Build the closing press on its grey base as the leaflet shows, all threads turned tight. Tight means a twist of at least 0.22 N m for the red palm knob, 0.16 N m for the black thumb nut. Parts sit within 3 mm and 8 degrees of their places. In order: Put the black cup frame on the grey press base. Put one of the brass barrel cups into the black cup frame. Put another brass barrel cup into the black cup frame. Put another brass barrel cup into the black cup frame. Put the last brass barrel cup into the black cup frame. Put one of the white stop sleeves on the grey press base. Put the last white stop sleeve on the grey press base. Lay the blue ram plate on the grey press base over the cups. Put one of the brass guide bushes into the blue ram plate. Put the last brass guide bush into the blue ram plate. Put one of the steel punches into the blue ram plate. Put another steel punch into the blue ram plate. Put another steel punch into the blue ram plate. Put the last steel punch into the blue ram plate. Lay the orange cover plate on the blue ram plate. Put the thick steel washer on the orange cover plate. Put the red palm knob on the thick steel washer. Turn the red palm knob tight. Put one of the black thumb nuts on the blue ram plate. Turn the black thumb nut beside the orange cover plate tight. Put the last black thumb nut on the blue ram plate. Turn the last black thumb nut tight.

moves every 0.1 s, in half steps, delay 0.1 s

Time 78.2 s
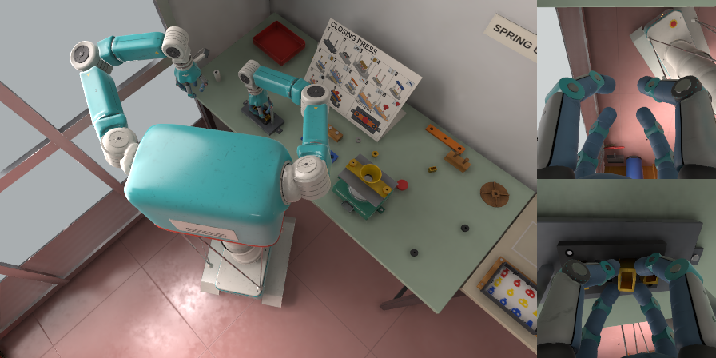C567 R477807459514598486503485401021t500483623i519500623m500518623r482500623e525740422 L422745445500600500600500499033t500523623i523500623m500477623r477500623e351707445

Ri491498496m501493497r507498497
Rt500503499i495499498m501497499r504499499
Rt500501500i499500500m500500501r501500500
Rt500498500i501500500m500502500r498500500
Rt500497500i503500500m500503500r497500500
Rt500496499i504500499m500504499r496500499
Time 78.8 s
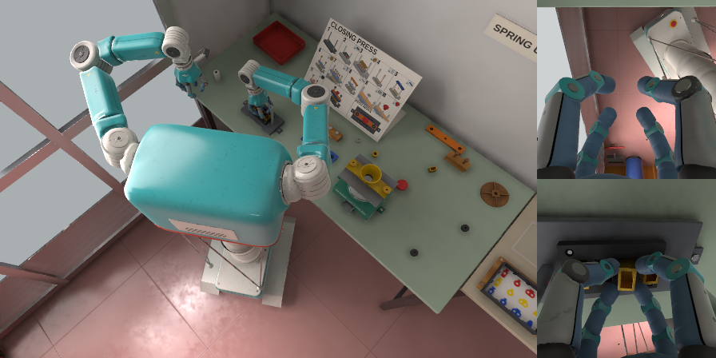C567 R477807459514598486503485401024t500482624i521500623m500519624r480500623e525740422 L422745445500600500600500499033t500523623i523500623m500477623r477500623e351707445

Rt500496500m500504500r496500500
Rt500496500i502500500m500503500r498500500
Rt500498500i500500501
R498482500
R494458503i499500500
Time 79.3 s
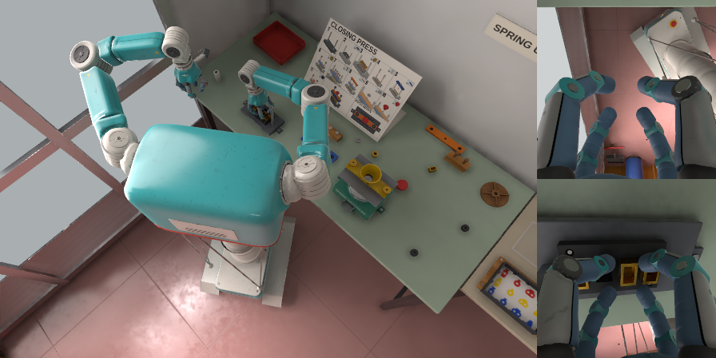C567 R477806459514598486503485401033t500477623i524500623m500523623r477500623e525740422 L422745445500600500600500499033t500523623i523500623m500477623r477500623e351707445

R495454505
R496472501
hold
hold
hold
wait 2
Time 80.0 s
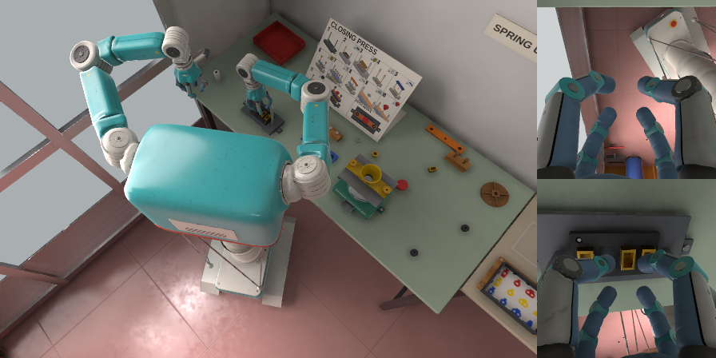C567 R476799460514598486503485401033t500477623i523500623m500523623r477500623e525736423 L422745445500600500600500499033t500523623i523500623m500477623r477500623e351707445

R502500500
hold
R500498498
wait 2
R496452503502500502500e505470505
R493406505505500505500e515446508
R496388501514500514500
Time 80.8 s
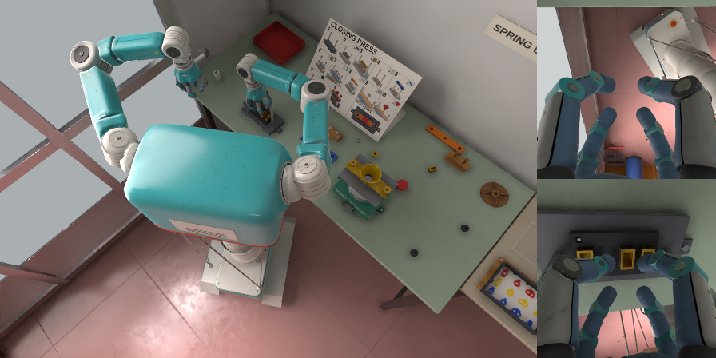C567 R476797460513598486504486401033t500477623i523500623m500523623r477500623e526734423 L422745445500600500600500499033t500523623i523500623m500477623r477500623e351707445

R505396491522502521500t500498500i502500500m500501500r498500500
R520410487519514517500
R532432483510526509500
R545462478505534503500m500501500
R557484475500536500500
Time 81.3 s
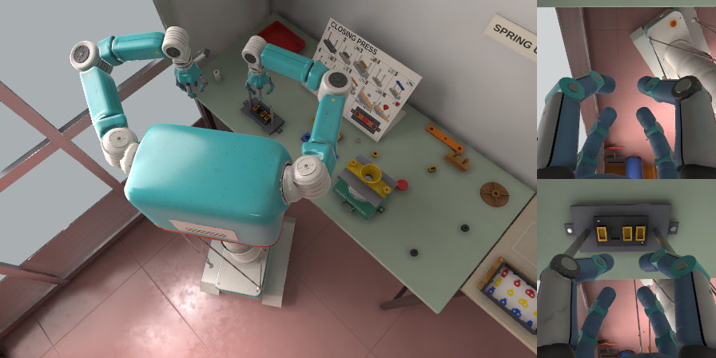C567 R479772459500600500494500400036t500475623i525500623m500524623r475500623e540723421 L422745445500600500600500499033t500523623i523500623m500477623r477500623e351707445

R564496471498538500500
R564498471500538500500
R564498471500538500500
R564496471500538500500
R564498471500540500500
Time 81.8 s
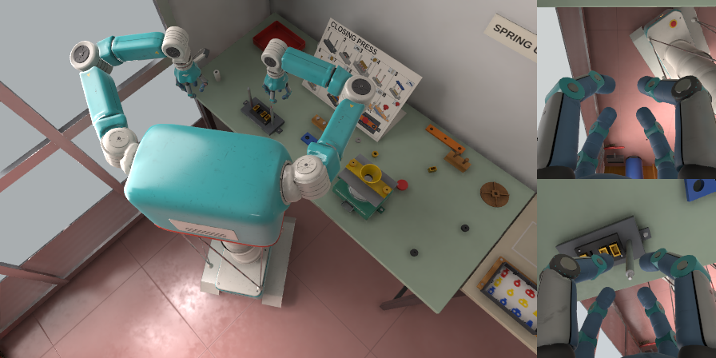C567 R497770451500600500457500410036t500475623i525500623m500525624r475500623e560724412 L422745445500600500600500499033t500523623i523500623m500477623r477500623e351707445

R562498472500540500500e552494461
R562498472500538500500e550488459
R562498472498538500500e549494455
R564498471498538500500
R565496473500538500500
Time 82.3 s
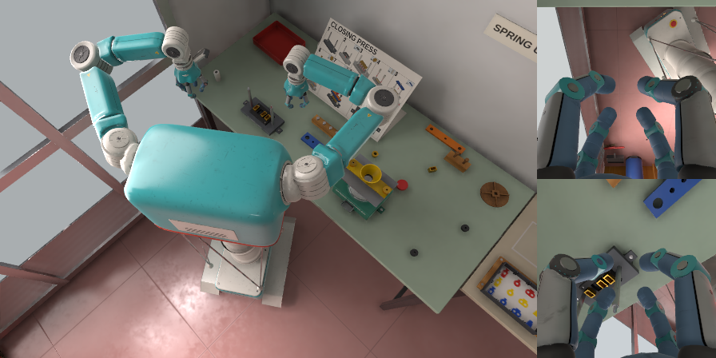C567 R513770444500600500430500429036t500475623i525500623m500525624r475500623e571722402 L422745445500600500600500499033t500523623i523500623m500477623r477500623e351707445

R562498472500538500500
R562498472500538500500
R564498471500538500500
R564496471500538500500
R564496471500538500500
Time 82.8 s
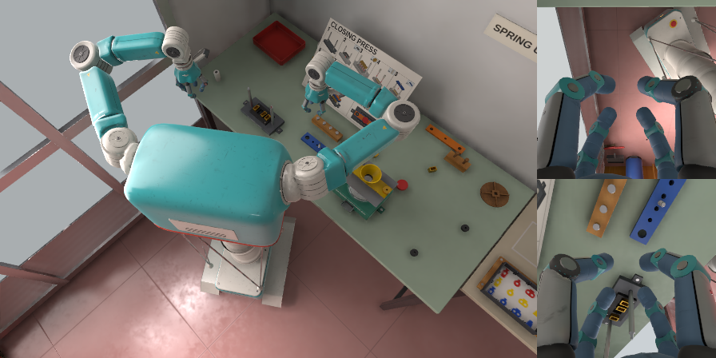C567 R530770437500600500409500458036t500475623i525500623m500525624r475500623e583721388 L422745445500600500600500499033t500523623i523500623m500477623r477500623e351707445

R563498474500538500500
R563498474500538500500
R562498472500538500500
R564496471500538500500
R564496471500538500500
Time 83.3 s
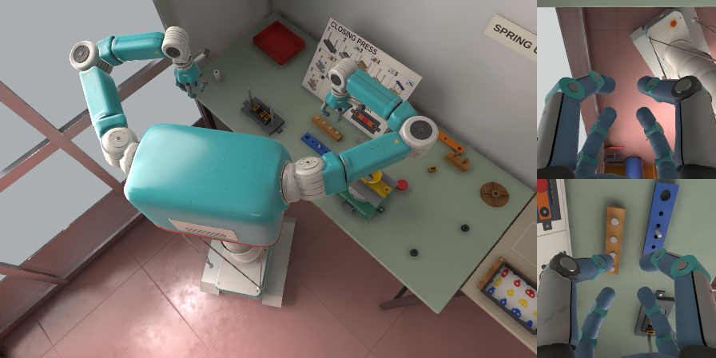C567 R547770430500600500400500493036t500475623i525500623m500525624r475500623e591717372 L422745445500600500600500499033t500523623i523500623m500477623r477500623e351707445

R562498472498538500500
R562498472500538500500
R565498473500538500500
R565496473500538500500
R564498471500540500500
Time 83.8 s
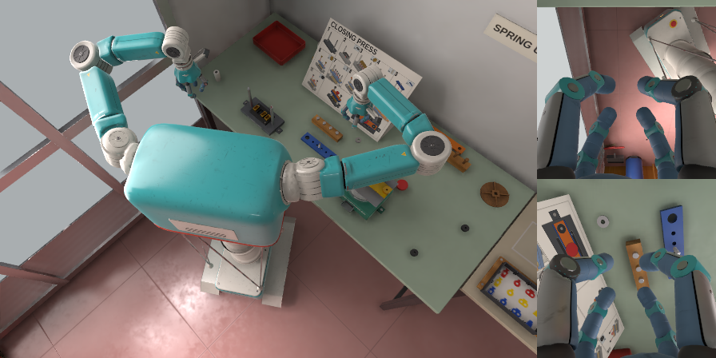C567 R565770423500600500404500528036t500475623i525500623m500525624r475500623e594711357 L422745445500600500600500499033t500523623i523500623m500477623r477500623e351707445

R562498472500538500500
R562498472500538500500
R563498474500538500500
R564498471500538500500
R564496471500538500500
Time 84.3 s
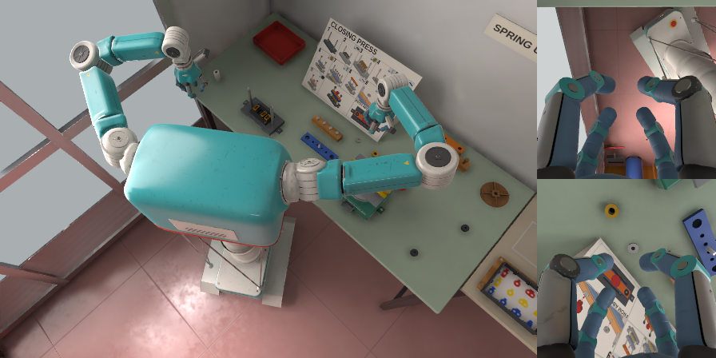C567 R582770415500600500420500561036t500475623i525500623m500525624r475500623e593704345 L422745445500600500600500499033t500523623i523500623m500477623r477500623e351707445

R562496472500538500500
R563498474500538500500
R565498473500538500500
R562498472500538500500
R562498472500538500500
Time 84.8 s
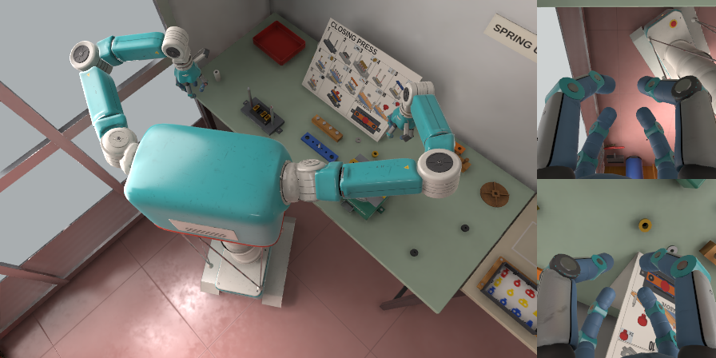C567 R599770408500600500447500585036t500475623i525500623m500525624r475500623e592699338 L422745445500600500600500499033t500523623i523500623m500477623r477500623e351707445

R563500474500538500500
R561506474500540500500
R557512475500540500500
R553518475500538500500
R551522477500538500500
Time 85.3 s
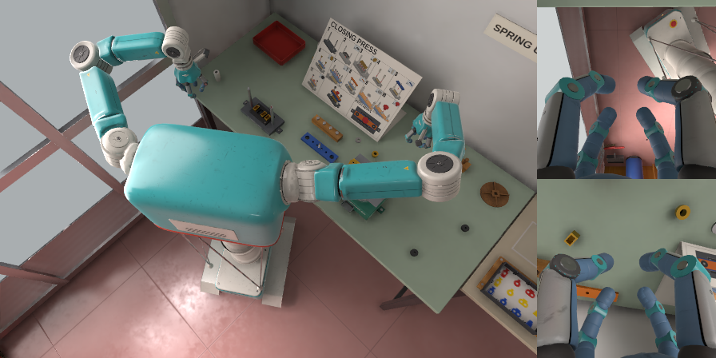C567 R616772401500600500481500598036t500475623i525500623m500525624r475500623e591698336 L422745445500600500600500499033t500523623i523500623m500477623r477500623e351707445

R547530480500538500500
R545536480500538500500
R543542481500538500500
R540546483500538500500
R538550484500538498500
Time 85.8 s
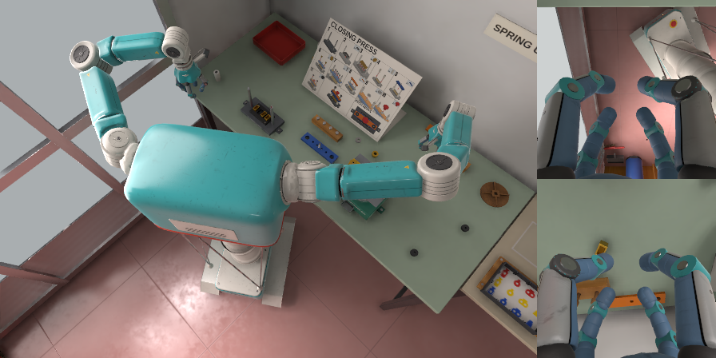C567 R629781396499600500517500599036t500475623i525500623m500525624r475500623e593703338 L422745445500600500600500499033t500523623i523500623m500477623r477500623e351707445

R536554484500538500500
R536554484500538500500e508532523
R534556484500536500500
R525564490500526500500
R513570494500516500500
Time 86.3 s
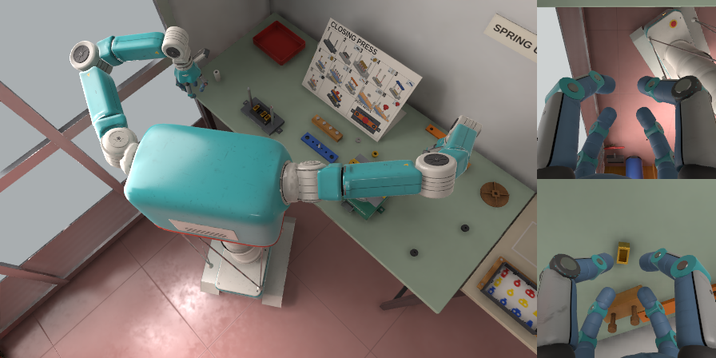C567 R639796392500600500550500587036t500475623i525500623m500525624r475500623e595711343 L422745445500600500600500499033t500523623i523500623m500477623r477500623e351707445

R506546497
R502514498
hold
hold
R500508500
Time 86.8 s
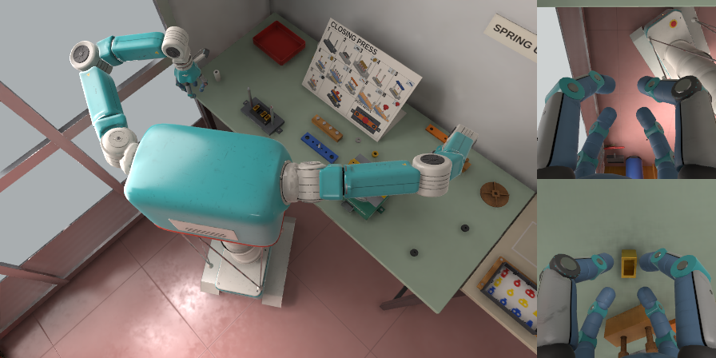C567 R640806391500600500556500583036t500475623i525500623m500525624r475500623e595718346 L422745445500600500600500499033t500523623i523500623m500477623r477500623e351707445

R500520502500502500500
R500526502
R502524500500502500500
R502514500
hold
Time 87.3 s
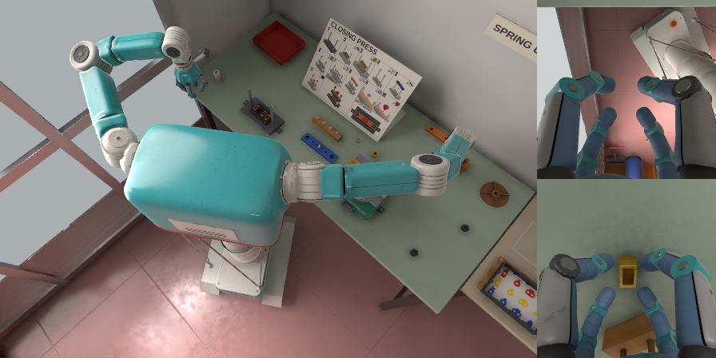C567 R641811391500600500557500582036t500475623i525500623m500525624r475500623e595722347 L422745445500600500600500499033t500523623i523500623m500477623r477500623e351707445

hold
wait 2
R498496500
R498496502t500505500i496500500m500495500r504500500
Ri495500500m500494500r505500500
Rt500505500m500494500r505500500
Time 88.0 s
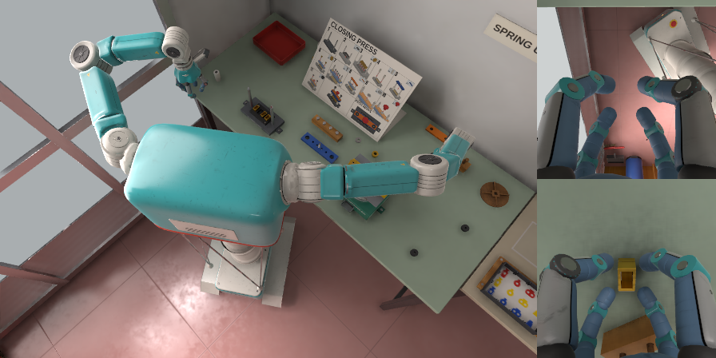C567 R641812391500600500557500582035t500476623i524500623m500524624r475500623e595722348 L422745445500600500600500499033t500523623i523500623m500477623r477500623e351707445

Rt500505500i495500500m500494500r505500500
Rt500505500i495500500m500494500r505500500
Rt500502500i497500500m500494499r505500500
Rt500503498i495500498m500494497r505500498
Rt500506496i491500495m500491494r509500495
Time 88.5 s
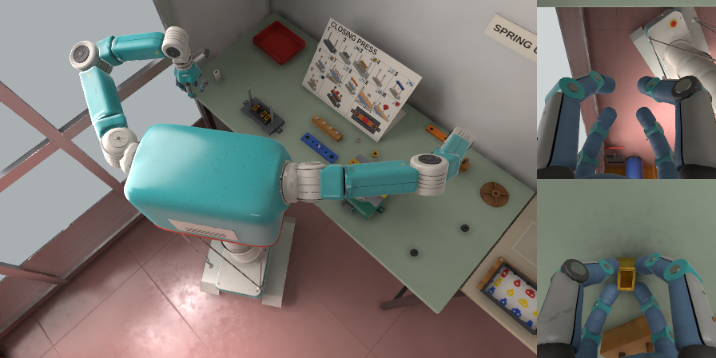C567 R641812392500600500557500582023t500482624i520500624m500518624r481500624e595722348 L422745445500600500600500499033t500523623i523500623m500477623r477500623e351707445

R500496500m500491495
R500488498m500492496r508500496
R500476498i493500497m500493497
R500458498
R500448500
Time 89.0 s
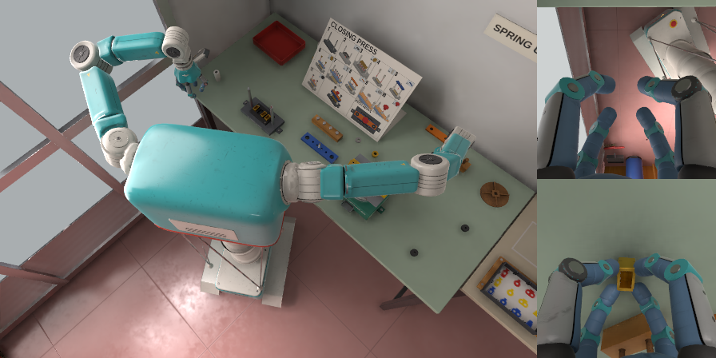C567 R641810391500600500557500582021t500482623i518500622m500516623r481500623e595721347 L422745445500600500600500499033t500523623i523500623m500477623r477500623e351707445

R500462500
R500484498
R500496498
hold
R496494501500498500500
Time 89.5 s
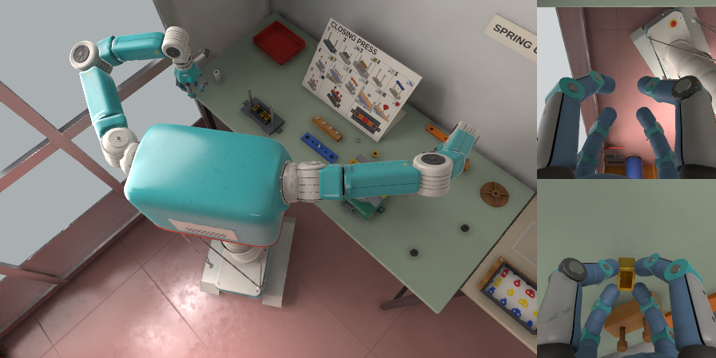C567 R641803392500600500557500582021t500482623i518500622m500516623r481500623e595717345 L422745445500600500600500499033t500523623i523500623m500477623r477500623e351707445

R485474505500484500500
R471452511500470500500
R464440514500462498500
R463442512500460500500
R464444514500462500500
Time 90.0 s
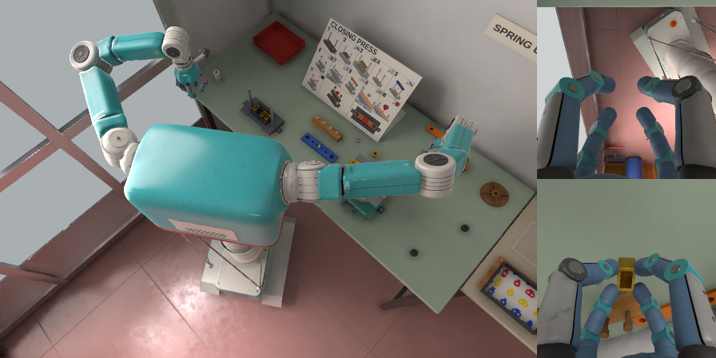C567 R636795394500600500541500591021t500482623i518500622m500516623r481500623e595711342 L422745445500600500600500499033t500523623i523500623m500477623r477500623e351707445

R462446514500462500500
R456450515500462500500
R454458516500462500500
R452466518500460500500
R451472520500460500500
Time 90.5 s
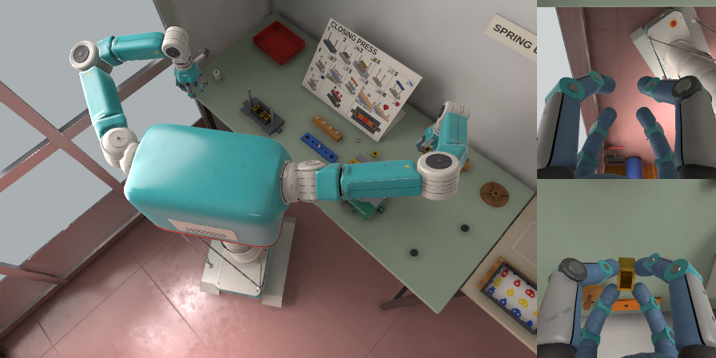C567 R625782398500600500506500600021t500482623i518500622m500516623r481500623e593703338 L422745445500600500600500499033t500523623i523500623m500477623r477500623e351707445

R447478521500462500500t500505498i493499497m499493497r509499496
R443482522500462502500i493499497m499493497r509499496
R439488522500462502500i493499497m499493497r508499496
R439492524502462500500i493499497m499493497r508499496
R437496524500462500500i494499497m499493497r508499496
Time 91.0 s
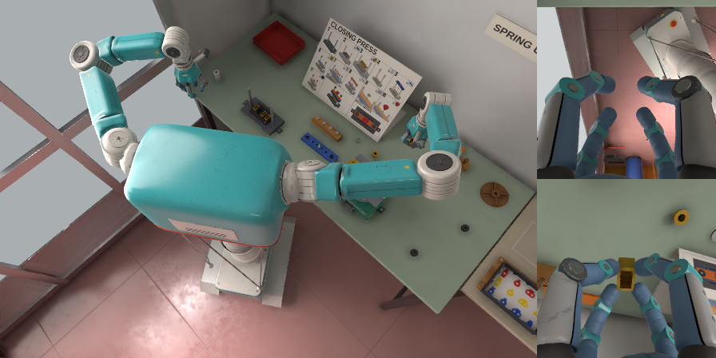C567 R610777404500600500470500595021t500482623i518500622m500516623r482500623e592701338 L422745445500600500600500499033t500523623i523500623m500477623r477500623e351707445

R437496524500462500500i494499498r509499497
R437494526500462500500i493499498m499493498r509499497
R437494524500462500500i493499498m499493498r509499497
R437494524500460500500i493499497m499493497r509499496
R437494524500460500500i493499497m499493497r509499496
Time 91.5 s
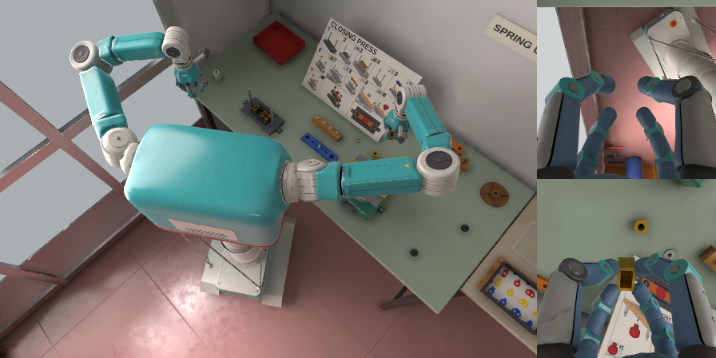C567 R593776411500600500438500579021t500482623i518500623m500517623r482500623e593703342 L422745445500600500600500499033t500523623i523500623m500477623r477500623e351707445

R437494524502462500500i493499497m499493497r509499496e503512528
R435494525502462500500i493498497m499493497r508498496e502514534
R437496524500462500500i493498497m499493497r508498496e502518536
R437496524500462500500i493498497m499493497r509498496
R437494524500462500500i493498497m499493497r509498496
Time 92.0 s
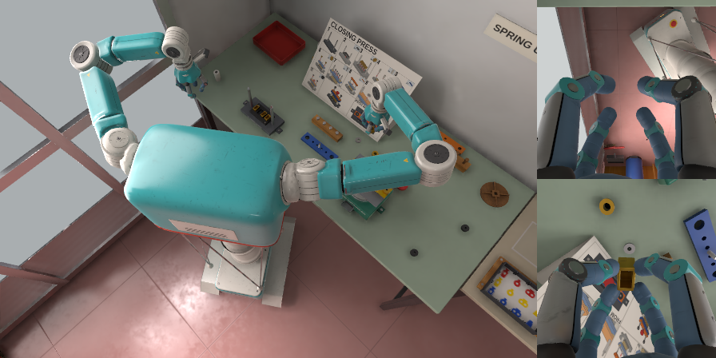C567 R576776418500600500414500551021t500482623i518500623m500516623r482500623e594708350 L422745445500600500600500499033t500523623i523500623m500477623r477500623e351707445

R437494524500462500500i493498497m499493497r508498496
R437494524500462500500i493498497m499493497r508498496
R437494524500462500500i493498497m499493497r508498497
R437494523500462500500i493498497m499493497r509498497
R437494524502460500500i493498497m499493497r509498497
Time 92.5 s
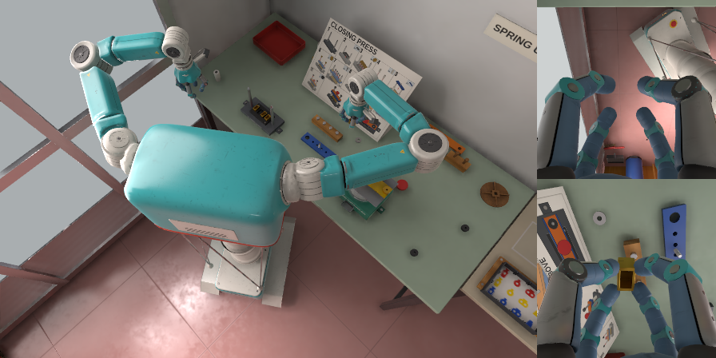C567 R559775426500600500402500517021t500482623i518500623m500516623r481500622e593714362 L422745445500600500600500499033t500523623i523500623m500477623r477500623e351707445

R437494524502460500500i493498497m499493497r509498496
R437496524500462500500i493498497m499493497r509498496
R437496524500462500500i493498497m499493497r509498496
R437494524500462500500t500506498i493498497m499493497r508498496
R437494524500462500500i493498497m499493497r508498496e475508555
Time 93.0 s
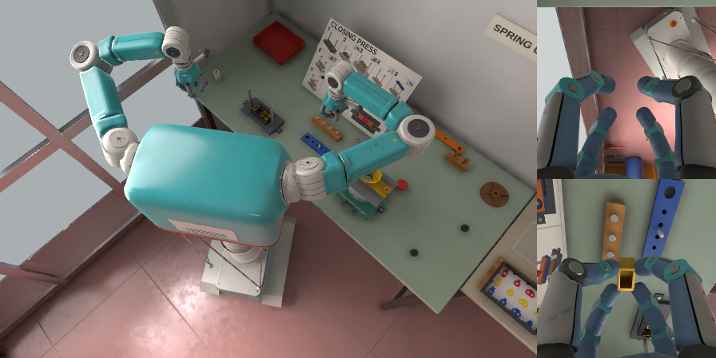C567 R542774433500600501402500481021t500482623i518500623m500516623r482500623e589720377 L422745445500600500600500499033t500523623i523500623m500477623r477500623e351707445

R437494524500462500500i493498497m499493497r508498496
R437494524500462500500i493498497m499493497r509498496
R437494523500462500500i493498497m499493497r509498497
R437494523502462500500i493498497m499493497r509498497
R437494524502462500500i493498497m499494497r509498496
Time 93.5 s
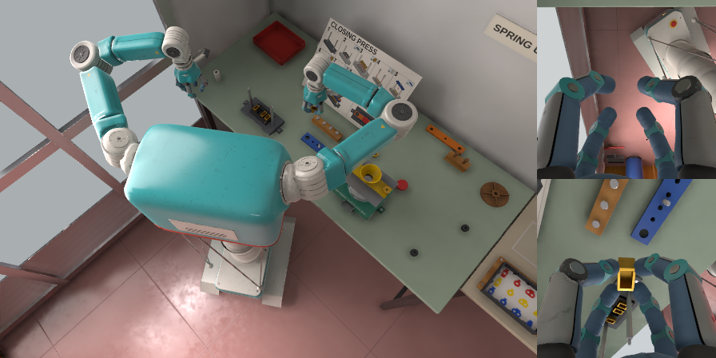C567 R525773440500600500415500448021t500482623i518500623m500516623r481500623e580722392 L422745445500600500600500499033t500523623i523500623m500477623r477500623e351707445

R437494524500462500500i493498497m499494497r509498496
R437494524500462500500i493498497m499493497r509498496
R437496523502460500500i493498497m499493497r508498496
R437494523502460500500i493498497m499493497r508498496
R437494524500462500500i493498497m499493497r508498496
